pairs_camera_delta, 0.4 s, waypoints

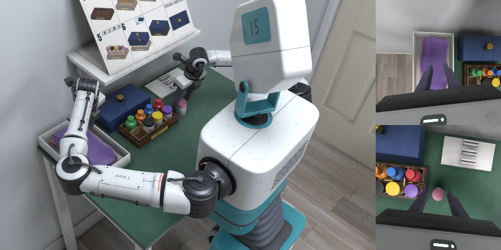R -27 -99 1700, -25 55 79, 70 -46 55, 60. L -355 11 1447, -23 46 86, 57 -65 50, 37. Base. Camera 1194, 8 -71 -70

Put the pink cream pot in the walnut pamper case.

R: position x=+0 y=+0 z=+0 grip=-12 | L: position x=+0 y=+0 z=+0 | base forward=+0 left=+0 turn_left=+0.0
